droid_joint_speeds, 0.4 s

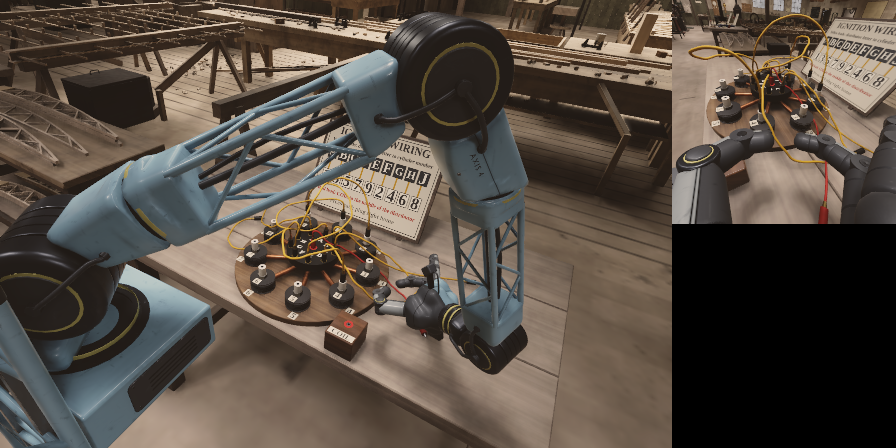R joints 53 57 -4 105 63 81 -77, 544 -292 1002, 49 81 -34, 86 -51 3, 23, tips 0 -24 158, 30 125 157, 0 22 160, -30 125 157. Torso joints 645. Base. Camera -121 -454 1621, 75 35 -56, 46 -88 6

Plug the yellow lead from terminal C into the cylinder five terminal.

[-0.34, -0.15, -0.23, -0.23, -0.16, -0.52, 0.35, 0.85, 0.000, 0.000, 0.000, 0.000, 0.000, 0.000, 0.000, 0.000, 0.000, 0.000, 0.000, 0.000, 0.000, 0.000, 0.000, 0.000]
